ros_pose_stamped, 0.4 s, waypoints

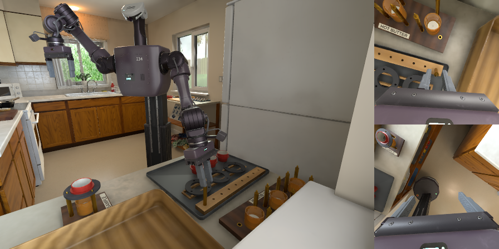R 374 -238 460, 0 0 -100, 0 -100 0, 110. L 529 470 117, 10 24 -97, 92 -38 0, 27. Base. Camera 1059 557 452, -93 -27 -26, -27 96 -1
right_pose: {position: {x: 0.3741, y: -0.2384, z: 0.4596}, orientation: {x: 1.000, y: 0.000, z: -0.001, w: 0.000}}
right_gripper: {position: 0.1100}
left_pose: {position: {x: 0.5292, y: 0.4698, z: 0.1165}, orientation: {x: -0.825, y: -0.550, z: -0.110, w: 0.072}}
left_gripper: {position: 0.0268}
base: {forward: 0.0000, left: 0.0000, turn_left: 0.000}

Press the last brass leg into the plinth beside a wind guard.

right_pose: {position: {x: 0.3743, y: -0.2382, z: 0.4596}, orientation: {x: 1.000, y: 0.000, z: 0.000, w: 0.000}}
left_pose: {position: {x: 0.5293, y: 0.4693, z: 0.0953}, orientation: {x: -0.825, y: -0.550, z: -0.111, w: 0.072}}
left_gripper: {position: 0.0000}
base: {forward: -0.0001, left: 0.0000, turn_left: 0.000}
